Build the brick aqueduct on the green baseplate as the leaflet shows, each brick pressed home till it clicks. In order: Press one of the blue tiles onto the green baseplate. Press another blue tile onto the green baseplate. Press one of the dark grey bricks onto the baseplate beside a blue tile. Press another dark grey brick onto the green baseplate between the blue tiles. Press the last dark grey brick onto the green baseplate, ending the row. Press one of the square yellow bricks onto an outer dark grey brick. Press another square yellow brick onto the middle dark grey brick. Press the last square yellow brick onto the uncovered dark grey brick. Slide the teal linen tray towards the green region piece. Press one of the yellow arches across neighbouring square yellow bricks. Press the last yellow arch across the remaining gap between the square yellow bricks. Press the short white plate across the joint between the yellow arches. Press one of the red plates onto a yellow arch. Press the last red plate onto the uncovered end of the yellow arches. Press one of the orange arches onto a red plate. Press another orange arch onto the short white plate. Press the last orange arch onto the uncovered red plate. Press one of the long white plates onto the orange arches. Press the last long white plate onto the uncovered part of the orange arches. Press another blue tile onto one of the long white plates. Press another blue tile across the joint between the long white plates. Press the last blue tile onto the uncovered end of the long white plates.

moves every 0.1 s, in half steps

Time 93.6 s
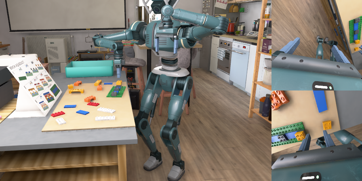C517 R465607685500600499508501600044e423547747 L539551595500600500424499565110e612516597

R497534557
R499532536
R500522517
R500512507
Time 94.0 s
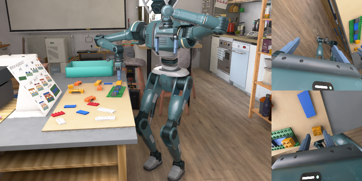C517 R465613693500600499509501600044e424548756 L539551595500600500424499565110e612516597

hold
hold
hold
R500512500e500496493
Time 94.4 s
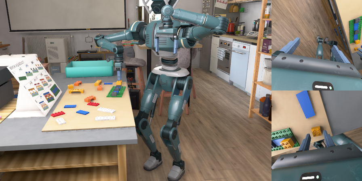C517 R465614694500600499509501600044e424548756 L539551595500600500424499565110e612516597

R500526500e501504494
R500528500
R500522500
R500512500
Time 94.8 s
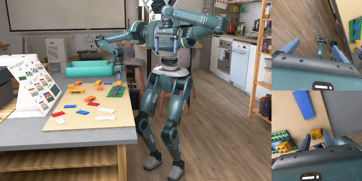C517 R465619694500600499509501600044e424549756 L539551595500600500424500565110e612516597

hold
hold
R500500500
R500500500500500500460
R500500500500500500460
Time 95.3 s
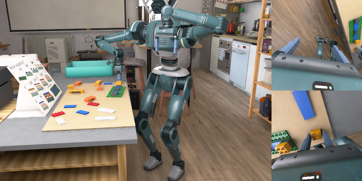C517 R465619694500600499509501600034e424549756 L539551595500600500424499565110e612516597

R500500500500500500462
hold
R500498500
R501482494
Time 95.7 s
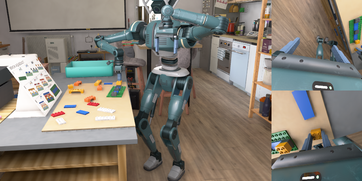C517 R465619694500600499509501600031e424549756 L539551595500600500424499565110e612516597

R499464486
R500444463
R499436438
R498440417
